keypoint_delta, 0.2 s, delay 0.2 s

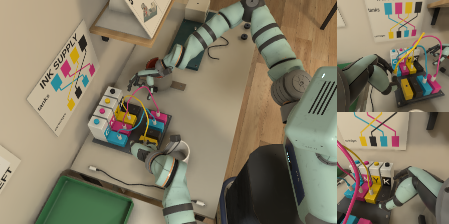R -110 834 565, -33 70 -64, -89 0 46, 48, tips 12 -2 104, 12 80 104, 6 36 62. L -73 783 344, 9 76 65, 99 1 -15, 2, tips 14 -28 90, 15 -49 91, 5 -37 54. Base. Camera 1739, 0 87 50, 100 0 0

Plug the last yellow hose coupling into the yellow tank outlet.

R544474494485492493483492508t500500500i500500500m500500500 L504556539506487512515488512t501497499i501503498m500500500 B500500500
